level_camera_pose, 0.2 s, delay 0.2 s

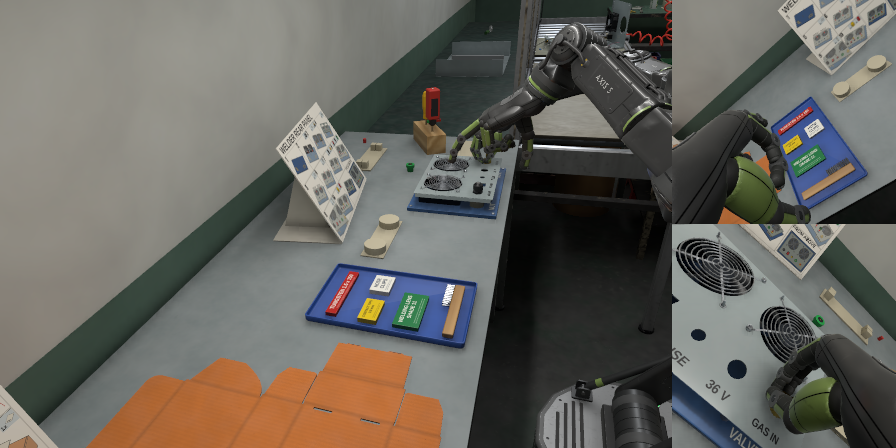R 433 623 1546, -2 100 0, -98 -2 18, 0, tips 25 46 120, 22 57 124, 6 62 125, -10 41 59, -21 41 53. L 274 362 886, 2 100 0, 93 -1 -37, 61, tips 14 -6 125, 19 -31 88, 4 -132 119, -9 -33 67, -19 -34 62. Base. Camera 690, -3 47 88, 100 7 0
R608656637498600500402498518000t500500500i500500500m500500500r500500500l500500500 L569590472502600500593499463061t500500500i500500500m500500500r500500500l500500500 B500500500

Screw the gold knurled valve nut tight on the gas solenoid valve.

R609655638498600500402498519046t484465504i501516502m500511500r500500504l501498506 L569590472501600500593499463061r499500500l501500500 B500500499
